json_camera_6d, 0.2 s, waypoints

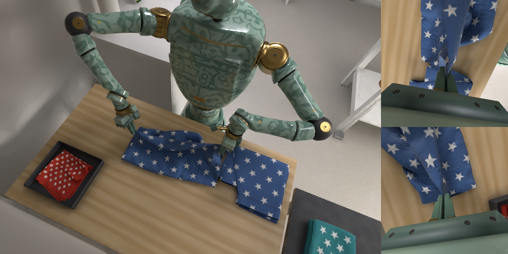R -271 19 1130, 14 71 68, -42 67 -61, 3. L 138 103 1050, -25 61 75, 33 -68 66, 3. Base. Camera 1090, 5 -50 -86
{"right": {"position": [-0.271, 0.019, 1.130], "rotation": [0.896, 0.199, -0.397, -0.420, 0.671, -0.611], "gripper": 0.003}, "left": {"position": [0.138, 0.103, 1.050], "rotation": [-0.911, -0.410, 0.029, 0.326, -0.678, 0.659], "gripper": 0.003}, "base": [0.000, 0.000, 0.000]}

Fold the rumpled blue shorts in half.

{"right": {"position": [-0.266, 0.017, 1.146], "rotation": [0.894, 0.191, -0.406, -0.416, 0.688, -0.594], "gripper": 0.003}, "left": {"position": [0.146, 0.096, 1.080], "rotation": [-0.908, -0.417, 0.029, 0.335, -0.684, 0.648], "gripper": 0.000}, "base": [0.000, 0.000, 0.000]}
